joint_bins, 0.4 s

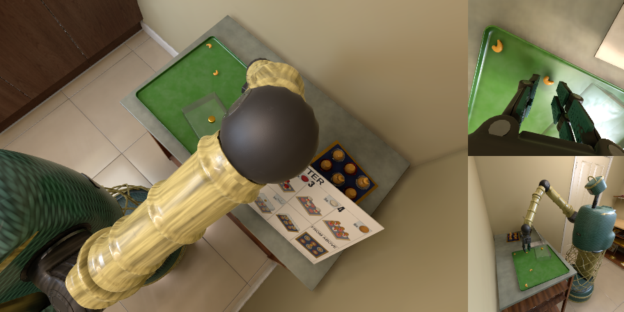R joints 136 16 18 106 141 39 123, 733 -185 58, 1 0 -100, -100 -3 -1, 34. Torso joints 598. Base. Camera 327 -379 930, 25 15 -96, 63 -78 4

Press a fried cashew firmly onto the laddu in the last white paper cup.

123 125 126 128 127 122 132 79 128 128 128 128
